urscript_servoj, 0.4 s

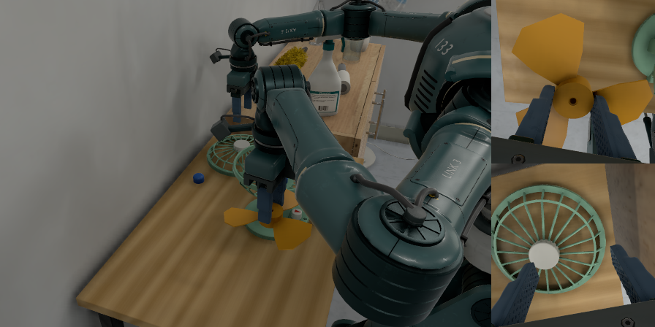R joints 85 17 -89 63 -94 88 -142, 574 -96 117, 0 0 -100, 14 -99 0, 74. L joints 109 84 -102 136 -84 94 -129, 302 315 190, 0 0 -100, 0 -100 0, 39. Torso joints 369. Base. Camera 93 811 633, 38 -74 -56, -88 -47 1
servoj([1.4839, 0.2896, -1.5457, 1.0943, -1.6456, 1.5348, -2.4761]) # right
rq_move(83) # right
servoj([1.9054, 1.4734, -1.7783, 2.3672, -1.4610, 1.6350, -2.2480]) # left
rq_move(166) # left
set_torso([0.369])
set_base([0.000, 0.000, 0.0000])

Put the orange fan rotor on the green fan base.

servoj([1.4825, 0.2893, -1.5464, 1.0940, -1.6464, 1.5330, -2.4761]) # right
servoj([2.0558, 1.1283, -1.7375, 2.2594, -1.2375, 1.6527, -2.0145]) # left
rq_move(189) # left
set_torso([0.370])
set_base([0.000, 0.000, 0.0001])
